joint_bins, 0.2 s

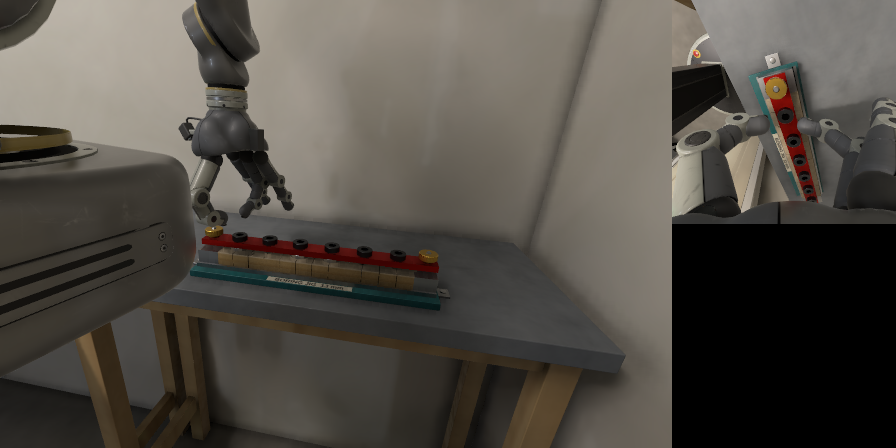R joints -3 15 17 140 -17 30 20, 380 110 93, 0 1 -100, 100 -1 0, 33, tips 0 -30 158, 30 116 164, 0 27 161, -30 115 165. Torso joints 817. Base. Camera 15 -262 268, 85 41 -33, 45 -89 5

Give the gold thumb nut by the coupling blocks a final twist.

152 127 123 126 131 131 96 56 128 128 128 128 131 125 128 128 128 128 130 127 128 128 128 128
